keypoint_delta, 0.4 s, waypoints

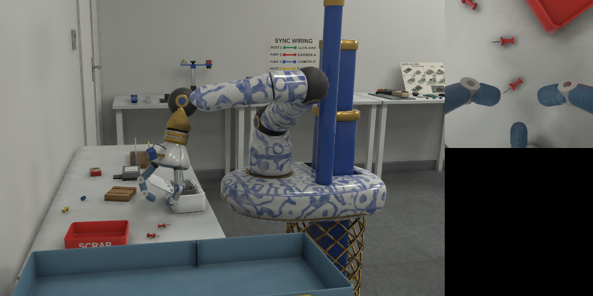R -140 392 1098, -18 95 -25, -54 12 83, 41, tips 0 -28 133, 25 14 133, -25 14 133. Base. Camera 451, 0 22 97, 100 -1 0

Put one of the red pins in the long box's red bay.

R476528473525515548533505526t500506500i496497500m505497500 B500500500
